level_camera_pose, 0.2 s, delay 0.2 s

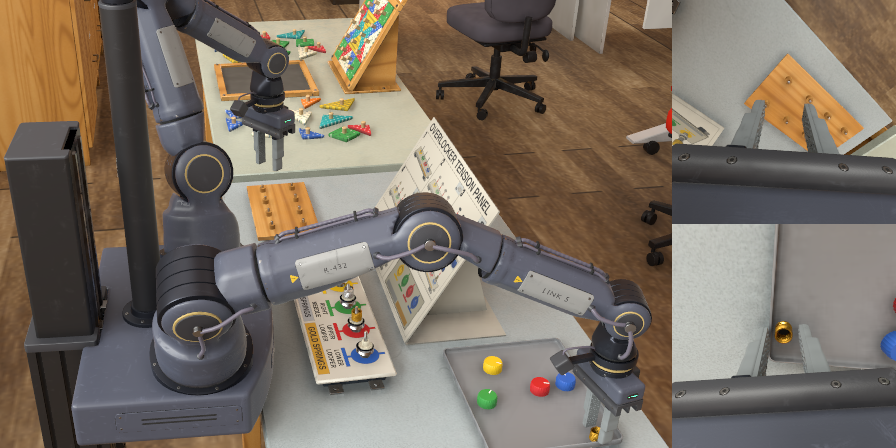R 423 952 1065, 0 100 0, -36 0 93, 30. L -129 798 1696, 0 100 0, -74 0 67, 39. Base. Camera 1839, 1 49 87, 100 -1 0
R606738516500600500464500593030 L468699674500600500426500567039 B500500500

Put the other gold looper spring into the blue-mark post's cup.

R606738516499600500464500593009
